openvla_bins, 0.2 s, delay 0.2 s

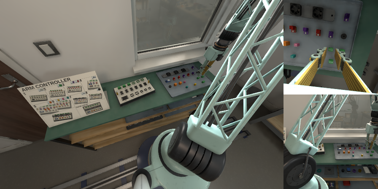R 553 -198 875, -1 58 81, 94 -28 21, 34. Base. Camera 1495, 0 -58 -82

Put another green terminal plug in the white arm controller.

128 128 128 128 128 128 49 128 128 128
